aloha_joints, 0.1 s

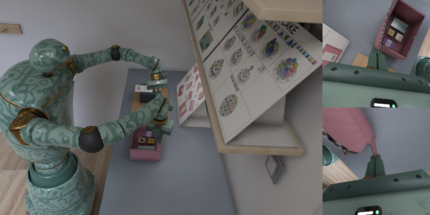R joints 118 26 -98 69 140 -110 5, 624 -169 192, 3 6 -100, 95 -30 1, 2. L joints 105 42 -86 83 133 -76 -16, 625 145 168, 17 -58 -80, -96 -28 0, 2. Torso joints 223. Base. Camera 584 -935 993, 4 78 -62, 100 0 6
[1.828, 0.735, -1.499, 1.444, 2.323, -1.332, -0.272, 0.02, 2.066, 0.457, -1.705, 1.203, 2.444, -1.925, 0.095, 0.02, 0.223, 0.000, 0.000, 0.000]

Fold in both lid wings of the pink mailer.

[1.859, 0.766, -1.546, 1.568, 2.177, -1.217, -0.069, 0.00, 2.101, 0.487, -1.747, 1.289, 2.429, -1.868, 0.289, 0.00, 0.223, 0.000, 0.000, 0.000]
